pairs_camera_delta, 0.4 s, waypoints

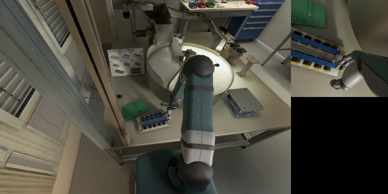R 180 172 927, -9 96 27, 12 -25 96, 38, tips 15 19 125, 24 71 125, 6 72 124. Base. Camera 919, 0 -62 -79

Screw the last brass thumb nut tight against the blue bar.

position x=-12 y=-5 z=+8 rotation rx=-0.3 ry=+29.9 rz=+38.0 grip=+4 thumb thumb_x=+0 thumb_y=+0 thumb_z=+0 index index_x=+0 index_y=+5 index_z=+1 middle middle_x=+1 middle_y=+4 middle_z=+2 | base forward=+0 left=+0 turn_left=+0.0
